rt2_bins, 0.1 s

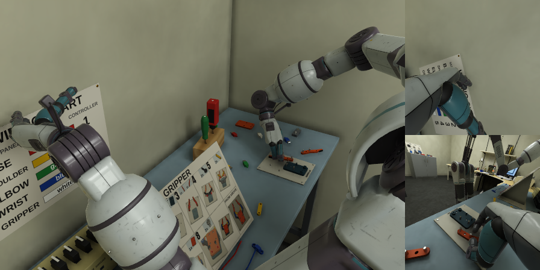R 447 -519 12, -33 -6 -94, -36 93 7, 5, tips 24 40 133, 26 77 136, 9 54 92. L 781 247 496, 64 -77 9, -72 -55 43, 119, tips 21 14 152, 30 -130 154, 6 -130 154. Base. Camera 83 677 868, 45 -72 -52, -85 -53 0

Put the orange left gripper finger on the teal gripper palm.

0 128 128 132 128 128 128 244 128 128 128 128 128 128 128 128 128 128 128 128 128 128 128 0 128 128 128 128 128 128 128 128 128 128 128 128
